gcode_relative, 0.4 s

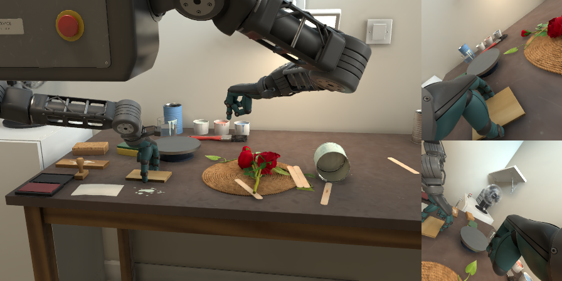R 568 -227 159, 20 40 -89, 39 80 45, 0, tips 21 44 80, 18 47 124, 6 43 75, -10 40 66. L 443 -2 14, 1 -1 -100, -100 1 -1, 65, tips 14 -5 124, 24 -84 125, 6 -86 125, -10 -40 60. Base. Camera -791 -404 502, 94 17 -29, 17 -99 -2

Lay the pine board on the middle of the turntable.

T2 G91 G1 X7.3 Y-0.2 Z28.1 A-0.2 B-0.2 C0.0 S49.9
T2 M100 (ring) 0.0 -0.6 -1.4
